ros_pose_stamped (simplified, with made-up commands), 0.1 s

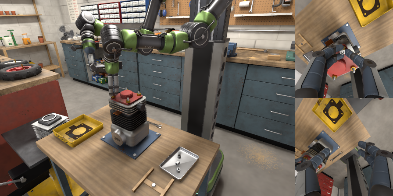R 535 -335 310, 0 0 -100, -59 -81 0, 70, tips 0 -45 145, 12 43 147, -12 43 146. L 584 -145 254, 7 -4 -100, -60 -80 -1, 0, tips 0 10 145, 12 -9 147, -12 -6 146. Base. Camera 1027 395 549, -70 -56 -44, -61 79 -4
right_pose: {position: {x: 0.5349, y: -0.3345, z: 0.3098}, orientation: {x: -0.950, y: 0.312, z: -0.001, w: 0.000}}
right_gripper: {position: 0.0702}
right_thumb: {thumb_x: 0.0000, thumb_y: -0.0447, thumb_z: 0.1453}
right_index: {index_x: 0.0115, index_y: 0.0428, index_z: 0.1468}
right_middle: {middle_x: -0.0115, middle_y: 0.0426, middle_z: 0.1465}
left_pose: {position: {x: 0.5836, y: -0.1451, z: 0.2541}, orientation: {x: 0.948, y: -0.317, z: 0.038, w: 0.007}}
left_gripper: {position: 0.0001}
left_thumb: {thumb_x: 0.0000, thumb_y: 0.0097, thumb_z: 0.1447}
left_index: {index_x: 0.0115, index_y: -0.0094, index_z: 0.1469}
left_middle: {middle_x: -0.0115, middle_y: -0.0057, middle_z: 0.1455}
base: {forward: 0.0000, left: 0.0000, turn_left: 0.000}

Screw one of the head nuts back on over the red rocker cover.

right_pose: {position: {x: 0.5348, y: -0.3346, z: 0.3097}, orientation: {x: -0.950, y: 0.312, z: -0.001, w: 0.001}}
right_gripper: {position: 0.0704}
right_thumb: {thumb_x: 0.0000, thumb_y: -0.0448, thumb_z: 0.1453}
right_index: {index_x: 0.0115, index_y: 0.0431, index_z: 0.1469}
right_middle: {middle_x: -0.0115, middle_y: 0.0429, middle_z: 0.1465}
left_pose: {position: {x: 0.5835, y: -0.1429, z: 0.2552}, orientation: {x: 0.808, y: -0.586, z: 0.040, w: 0.029}}
left_gripper: {position: 0.0000}
left_thumb: {thumb_x: 0.0000, thumb_y: -0.0018, thumb_z: 0.1396}
left_index: {index_x: 0.0115, index_y: 0.0017, index_z: 0.1427}
left_middle: {middle_x: -0.0115, middle_y: -0.0007, middle_z: 0.1435}
base: {forward: 0.0001, left: -0.0001, turn_left: 0.000}
